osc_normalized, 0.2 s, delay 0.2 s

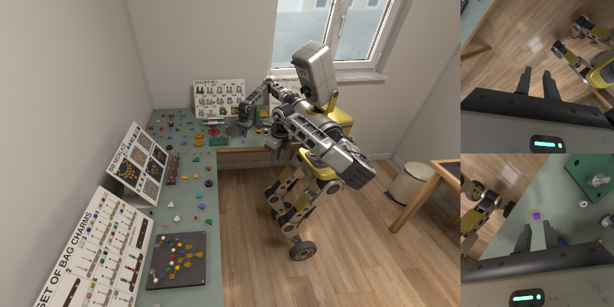R 305 -355 59, 0 0 -100, 70 -71 0, 25. L 340 213 317, 0 -1 -100, -87 -49 1, 24. Base. Camera 668 808 877, -18 -76 -63, -97 23 -1

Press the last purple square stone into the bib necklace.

[0.002, -0.001, -0.071, 0.000, 0.000, 0.000, 0.55, 0.000, 0.000, 0.000, 0.000, 0.000, 0.000, 0.56, 0.000, 0.000, 0.000]
